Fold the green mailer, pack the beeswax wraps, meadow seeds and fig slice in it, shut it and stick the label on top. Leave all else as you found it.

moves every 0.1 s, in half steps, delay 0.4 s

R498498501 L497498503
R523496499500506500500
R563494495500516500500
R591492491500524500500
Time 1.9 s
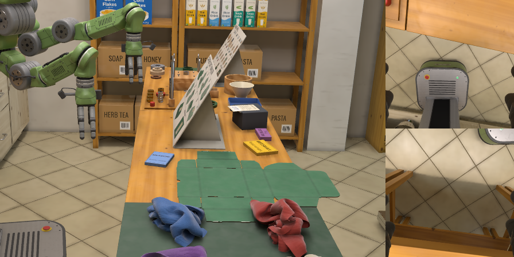C519 R415665718500600500478500598126t518426647i518574647m482574647r482426647e355631758 L446645825500600500522500402126t518574647i518426647m482426647r482574647e374603847

R600492490499526498500 L500500500
R602492492499526498500e584486467
R599490492500524497500e583474472
R599488492499524496500e581468473
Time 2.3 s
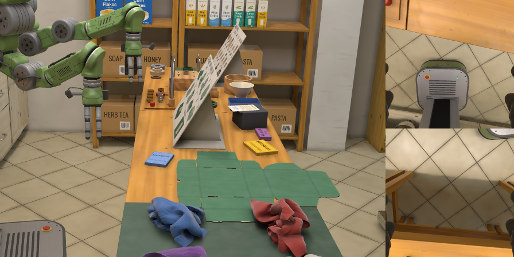C519 R426665717499600500488500599126t518426647i518574647m482574647r482426647e365630753 L445645826500600500522500402126t518574647i518426647m482426647r482574647e374603847

R597490493499526496500e581472476
R599490492497526497500
R599490492497526497500
R575490493499520496500
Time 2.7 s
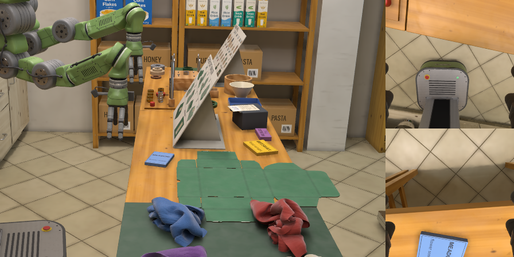C519 R445664715498600501503499600126t518426647i518574647m482574647r482426647e378626748 L446645825500600500522500402126t518574647i518426647m482426647r482574647e374603847

R534494498
hold
hold
hold
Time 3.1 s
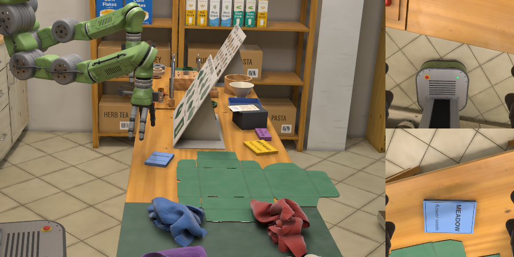C519 R466663713498600500521500598126t518426647i518574647m482574647r482426647e396620743 L446645825500600500522500402126t518574647i518426647m482426647r482574647e374603847

hold
hold
R497500503
hold
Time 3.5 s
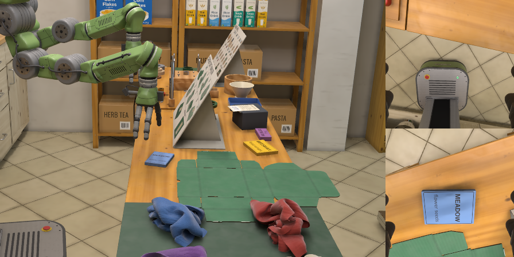C519 R468662713500600500523500597126t518426647i518574647m482574647r482426647e399619742 L445645825500600500522500402126t518574647i518426647m482426647r482574647e374603847

hold
hold
hold
R517526496
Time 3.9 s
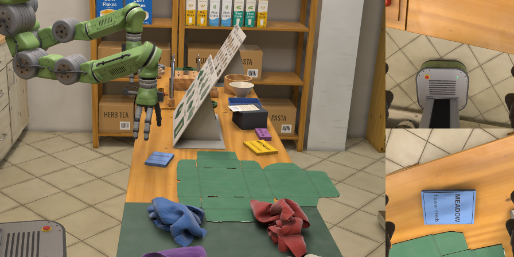C519 R468663713500600500523500597126t518426647i518574647m482574647r482426647e399619742 L446645825500600500522500402126t518574647i518426647m482426647r482574647e374603847

R536554491500502500500
R544568490
R539566491499502498500
R526560494
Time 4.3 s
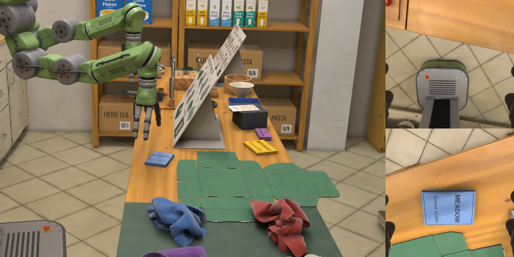C519 R468663713500600500523500597126t518426647i518574647m482574647r482426647e399620742 L446645825500600500522500402126t518574647i518426647m482426647r482574647e374603847

R512552498
R503546500
R498542501
R496526501
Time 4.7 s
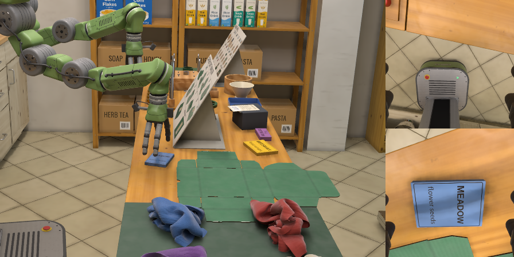C519 R478679710499600500525500597126t518426647i518574647m482574647r482426647e407622740 L446645825500600500522500402126t518574647i518426647m482426647r482574647e374603847

hold
hold
Rt500503500i500497500m500497500r500503500
Rt500508500i500492500m500492500r500508500
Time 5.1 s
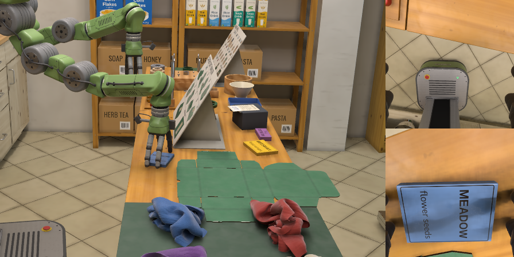C519 R478687710500600500525500597126t518426647i518574647m482574647r482426647e407625740 L446645825500600500522500402126t518574647i518426647m482426647r482574647e374603847

R498500501t500512500i500488500m500488500r500512500
Rt500511500i500488500m500488500r500512500
R497502503t500509500i500488500m500488500r500512500
Rt500507500i500487500m500488500r500512500
Rt500506500i500494500m500495500r500505500
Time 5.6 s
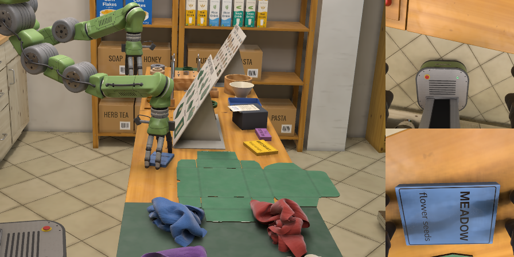C519 R478687710500600500525500597125t518429647i518571647m482571647r482429647e407626740 L446645825500600500522500402126t518574647i518426647m482426647r482574647e374603847

Rt500502502i500491502m500490502r500510502
Rt500514503i500470501m500469501r500531501
Rt500529501i500451494m500450494r500550494
Rt500534498i500446490m500446490r500556490
